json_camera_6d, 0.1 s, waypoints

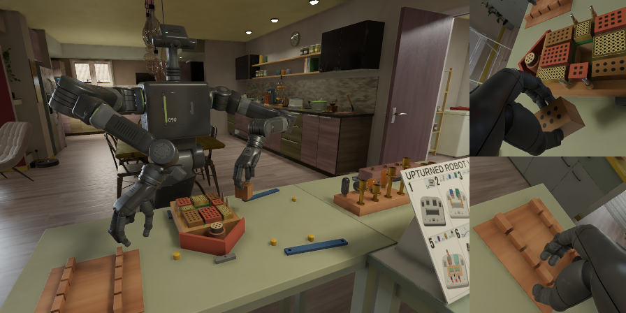R -252 203 641, 0 97 26, -73 18 -66, 35, tips 15 22 124, 24 72 125, 7 72 125, -10 40 66, -21 39 60. L 33 100 936, 2 96 26, 53 -23 82, 35, tips 15 -20 124, 24 -70 125, 6 -70 125, -10 -41 57, -22 -42 51. Base. Camera 462, -1 -97 -26
{"right": {"position": [-0.252, 0.203, 0.641], "rotation": [0.686, 0.189, -0.702, -0.727, 0.181, -0.662], "gripper": 0.035, "thumb": [0.015, 0.022, 0.124], "index": [0.024, 0.072, 0.125], "middle": [0.007, 0.072, 0.125], "ring": [-0.010, 0.040, 0.066], "little": [-0.021, 0.039, 0.060]}, "left": {"position": [0.033, 0.100, 0.936], "rotation": [-0.848, -0.122, 0.515, 0.529, -0.232, 0.816], "gripper": 0.035, "thumb": [0.015, -0.020, 0.124], "index": [0.024, -0.070, 0.125], "middle": [0.006, -0.070, 0.125], "ring": [-0.010, -0.041, 0.057], "little": [-0.022, -0.042, 0.051]}, "base": [0.000, 0.000, 0.000]}

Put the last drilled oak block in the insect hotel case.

{"right": {"position": [-0.252, 0.203, 0.641], "rotation": [0.687, 0.189, -0.702, -0.727, 0.181, -0.662], "gripper": 0.035, "thumb": [0.015, 0.023, 0.124], "index": [0.024, 0.072, 0.125], "middle": [0.007, 0.072, 0.125], "ring": [-0.010, 0.040, 0.067], "little": [-0.021, 0.039, 0.060]}, "left": {"position": [-0.055, 0.080, 0.897], "rotation": [-1.000, 0.019, -0.019, -0.024, -0.256, 0.966], "gripper": 0.020, "thumb": [0.016, -0.034, 0.122], "index": [0.023, -0.062, 0.124], "middle": [0.006, -0.064, 0.123], "ring": [-0.010, -0.042, 0.056], "little": [-0.022, -0.042, 0.051]}, "base": [0.000, 0.000, 0.000]}
